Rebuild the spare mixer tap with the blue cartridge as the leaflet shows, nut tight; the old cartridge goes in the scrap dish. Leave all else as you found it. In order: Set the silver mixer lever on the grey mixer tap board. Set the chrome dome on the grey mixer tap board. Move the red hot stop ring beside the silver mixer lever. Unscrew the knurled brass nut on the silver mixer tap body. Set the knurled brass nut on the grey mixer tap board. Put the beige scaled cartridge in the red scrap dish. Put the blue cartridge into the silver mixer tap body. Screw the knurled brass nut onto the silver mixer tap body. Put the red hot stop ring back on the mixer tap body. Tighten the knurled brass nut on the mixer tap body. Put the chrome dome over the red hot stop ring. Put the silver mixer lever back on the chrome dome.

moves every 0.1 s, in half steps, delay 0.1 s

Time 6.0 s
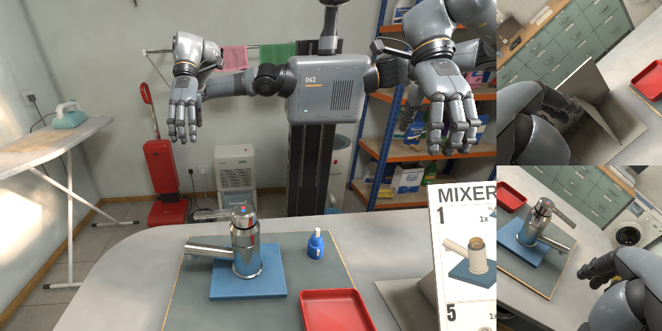C528 R461550399500600500495500400096t517487622i529606624m506607625r482607621e445542503 L580543355500600500505500600096t517513622i529394623m506393625r482393621e662512416

hold
B502500495
B507500481
B514500462
R496502498 L495502497 B520499446
R492504498 L491502495 B524499437
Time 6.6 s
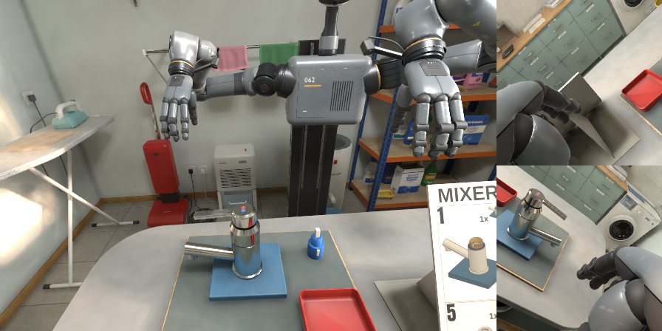C528 R449550407500600500482500402096t517487622i529606623m506607625r482607621e446542510 L562543349499600500517501598096t517513622i529394623m506393625r482393621e653512403

B525498436
B524499441
B520499451
B513499466
R504498500 B506500483
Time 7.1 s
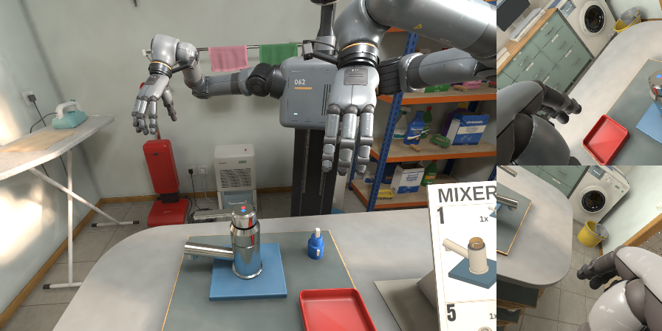C528 R431551420501600500465500406096t517487622i529606623m506607625r482607621e448543524 L532543343500600500535500594096t517513622i529394623m506393625r482393621e629512377

R506498501 L507498504
R506496501
hold
hold
hold
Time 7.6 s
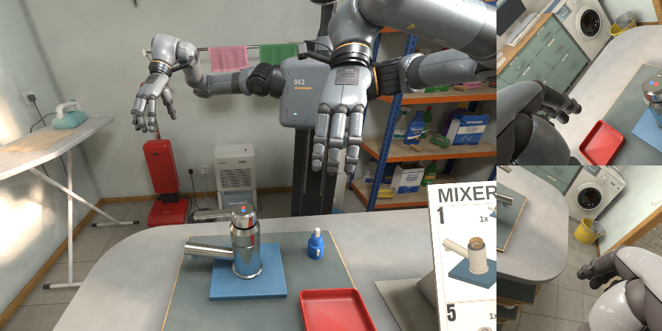C528 R432550421500600500465500406096t517487622i529606623m506607625r482607621e448542524 L532543343500600500535500594096t517513622i529394623m506393625r482393621e629512376

hold
hold
hold
hold
hold
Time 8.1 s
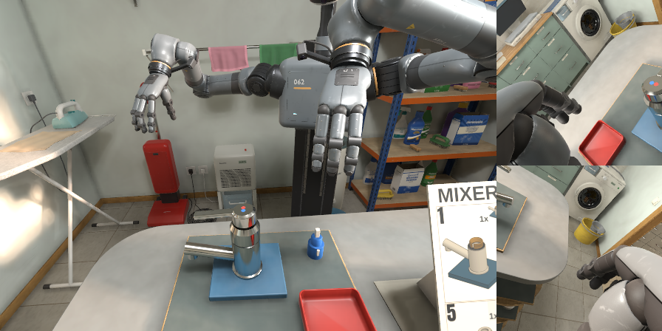C528 R432550421500600500465500406096t517487622i529606623m506607625r482607621e448542524 L532543343500600500535500594096t517513622i529394623m506393625r482393621e629512376

hold
Rr501487501
Rr503461495
Rr505440469
Rr504449452
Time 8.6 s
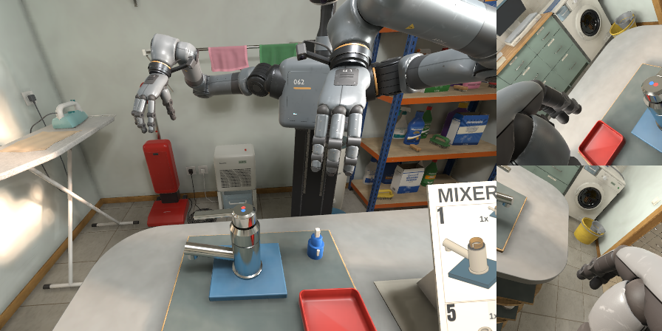C528 R431550421500600500465500407096t517487622i529606623m506607625r486565614e448542524 L532543343500600500535500594096t517513622i529394623m506393625r482393621e629512376

Rr501475454
hold
Rr500500491
Rr500500497
hold
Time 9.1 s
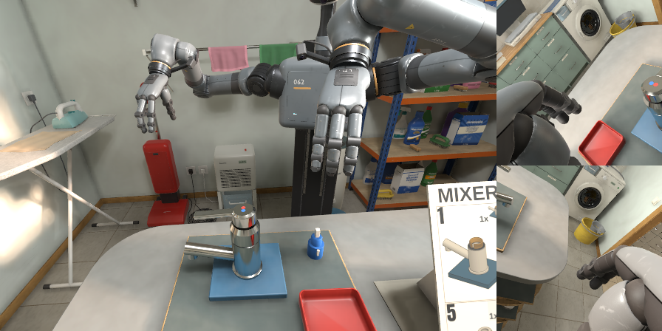C528 R431550421500600500465500407096t517487622i529606623m506607625r487540567e448542524 L532543343500600500535500594096t517513622i529394623m506393625r482393621e629512376

Lr501513502
Lr504545493
Lr505560469
Lr503548451
Lr501522455
Lr500505476
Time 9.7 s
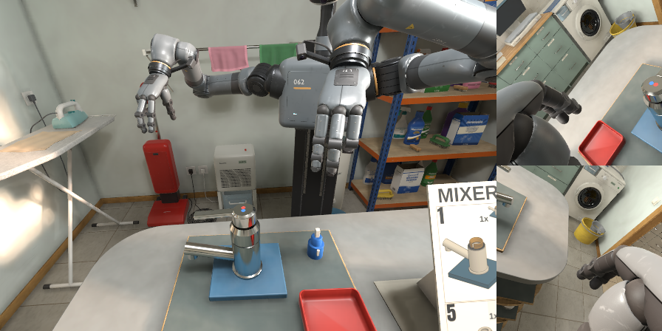C528 R431550421500600500465500407096t517487622i529606623m506607625r487540567e448542524 L532543343500600500535500594096t517513622i529394623m506393625r487459576e629512376

hold
Lr500500497
hold
R498502495
R497504489499500497500e495508488
R496508482496500495500e494518481
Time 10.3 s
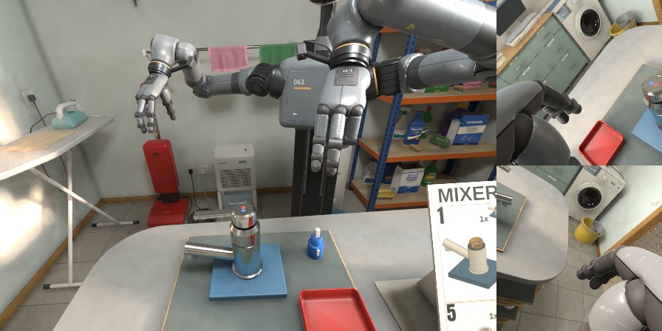C528 R431551420501600500465500406096t517487622i529606623m506607625r487540567e448543523 L532543343500600500535500594096t517513622i529394623m506393625r487460567e629512376

R494510474496500495500e492520477
R493514467497498494500e488520467
R498516458496496491500e488522464
R500518450495496493500e488524459
R503518443497496494500e486526450
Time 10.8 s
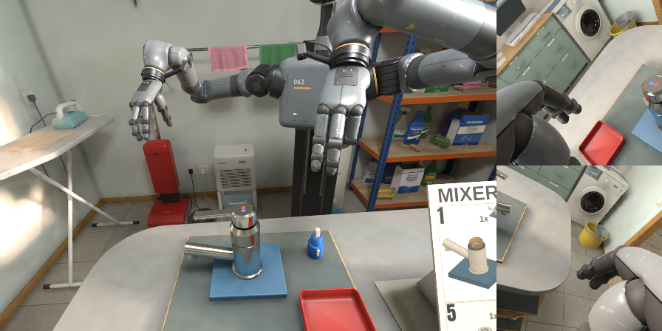C528 R430555409508600496467499406096t517487622i529606623m506607625r487540567e444549514 L532543343500600500535500594096t517513622i529394623m506393625r487460567e629512376

R507518436497494494500e486522441
R513518430497494494500e487518439
R520516424497492496500e488514433
R524512422500492500500e489508431
R528510422499490502500e491500427
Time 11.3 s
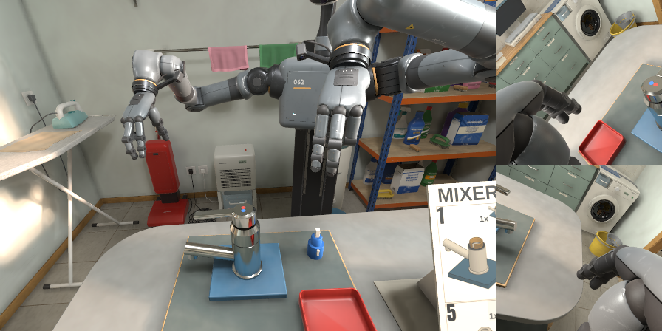C528 R434559389513599496473499404096t517487622i529606623m506607625r487540567e441552496 L532543343500600500535500594096t517513622i529394623m506393625r487460567e629512376

R531506426500490504500e494496431
R531502428502490505500e496492435
R530500435501492507500e498486440
R529498441500492509500e500482445
R526494448500492509500e501482451
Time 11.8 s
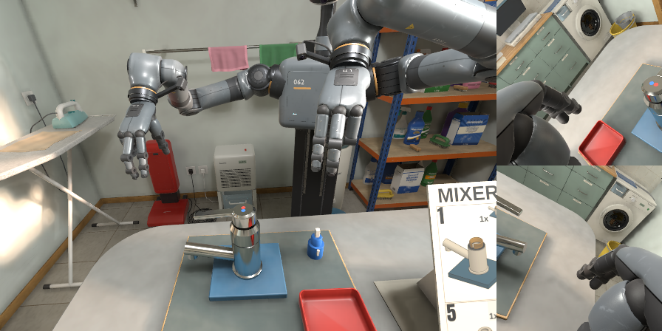C528 R441560372508600499481500402096t517487622i529606623m506607625r487540567e439549477 L532543343500600500535500594096t517513622i529394623m506393625r487460567e629512376

R523494458500494509500e502482458
R518494466501496507500e503484465
R513494475501496507500e502486474
R508496484e501490485
hold
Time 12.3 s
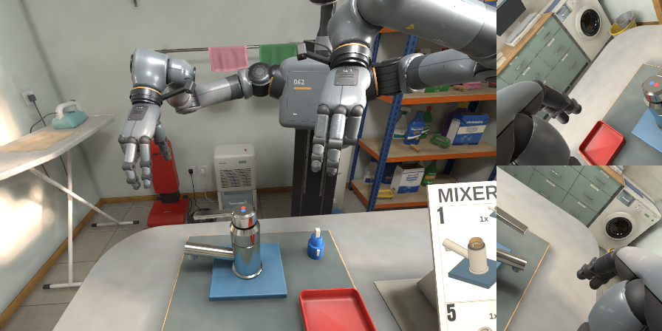C528 R446559361500600500487500401096t517487622i529606623m506607625r487540567e440545469 L532543343500600500535500594096t517513622i529394623m506393625r487460567e629512376

hold
hold
Rt500504501i500496501m500496500 L481506497500494500500t500496501i500504501m500504500
R501498498500498500500t500510502i499491501m500490500 L462516491500488500500t500490502i499509501m500510500
R498500499t500510501i499489501m500488500 L437526487498482499500t500489501m500512500
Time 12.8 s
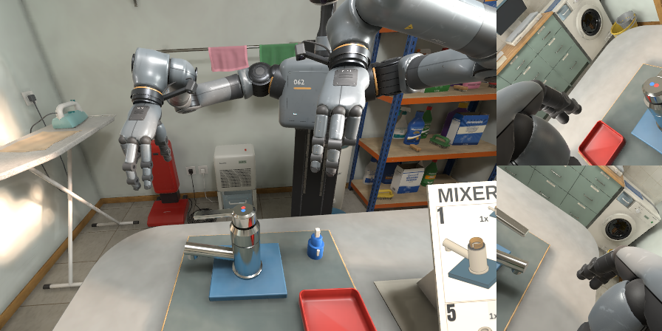C528 R447559361500600500487500401096t517489623i529603624m506605625r487540567e440545469 L529544342500600500532500595096t517511623i529397624m506395625r487460567e624512375

Rt500507501i499490500m500489500 L416534483498476499500i500505500m500505500
Rt500505500i500495500m500495500 L406536481498474499500t500498500i500502500
Rt500505500i500497500m500496500 L406538481497472501500t500491501i499507501m500505500r500500499
Rt500511501i500496501m500496500r500500499 L410536481497472501500t500499500i500502500m500502500r500500499
Rt500501500i500499500m500499500r500501500 L419532482497476501500t500494500i500502500m500502500
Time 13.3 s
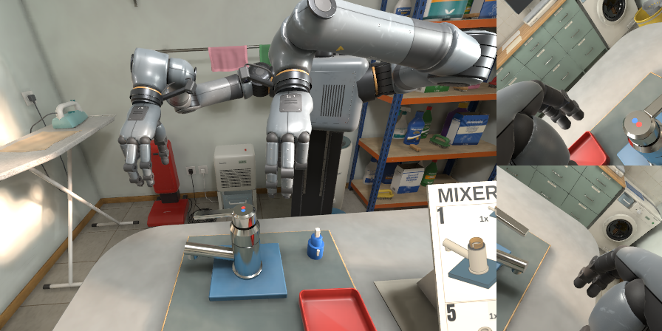C528 R446559361500600500487500401071t517503624i528591625m506591625r487540567e440545469 L504554337501600499506501600074t517497624i528408625m506406625r487460566e594513376

R503500499t500507500i500496500m500496500r500500499 L440524486497482501500t500503500i500499500r500500501
Rt500497499i500501499m500501500r500500501 L459516492496488503500r500500501
R503498499 L481508497499494502500t500503500
L496502498499498502500
Ri500501500
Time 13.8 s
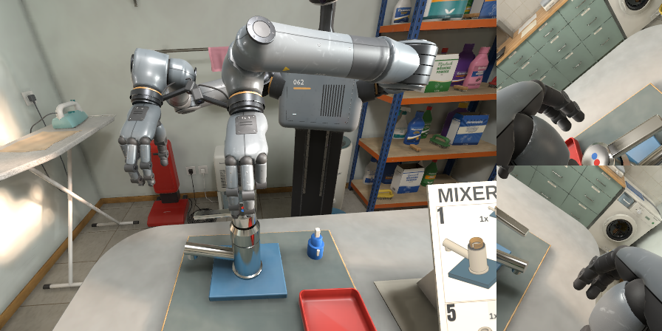C528 R446559361500600500487500401070t517504623i528590624m506591625r487540567e440545468 L494558335501600499496501600077t517500624i528407625m506406625r487460567e581515381

hold
Rt500498500i500502500m500502500 L500504500t500499500i500501500m500503500
R499500502t500493500i501507500m500507500 L499522502t500493500i499506500m500508500
Rt500489500i501508501m500511500 L500540504t500489500i499510500m500512500
L501542503t500490500i499510500m500512500
